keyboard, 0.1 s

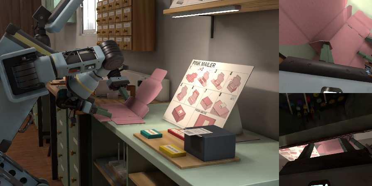R -150 346 1658, 89 36 28, -30 1 95, 80. L -65 305 1830, 47 75 -46, -70 0 -72, 0. Base. Camera 362, 0 15 99, 100 0 0

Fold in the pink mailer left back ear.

R> r4 L> a10 r4 s4 i3 e4 j2
